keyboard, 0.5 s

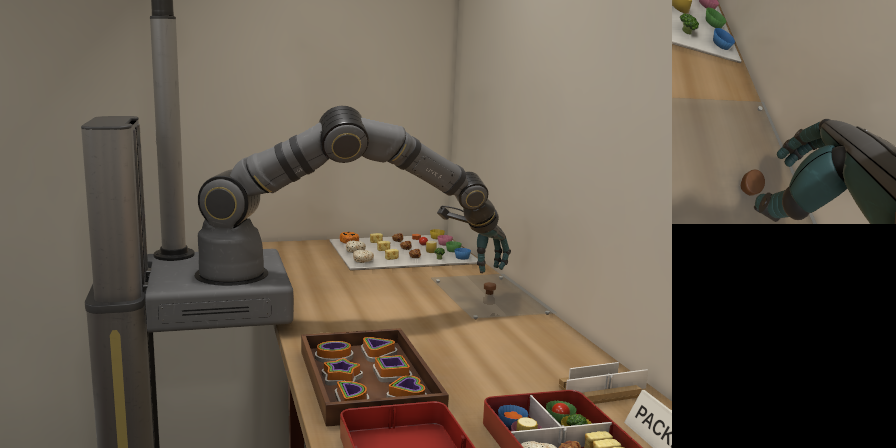R 355 469 1526, 0 100 0, 76 0 65, 44, tips 12 11 104, 17 67 106, 3 68 106. Base. Camera 547, 0 24 97, 100 -1 0

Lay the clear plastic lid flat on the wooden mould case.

> d1 f8 w1
